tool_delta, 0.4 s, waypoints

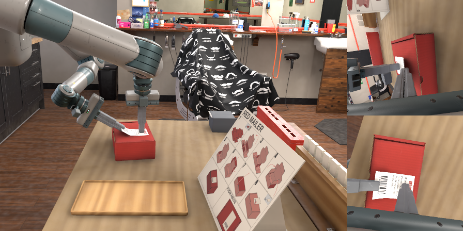R -116 503 1360, -3 99 13, 98 0 22, 0. L -198 492 1342, 82 54 19, -53 84 -12, 0. Base. Camera 594, 1 31 95, 100 -3 0

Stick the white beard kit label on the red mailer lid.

R499500507500501501500 L500500500500500500513 B500501500
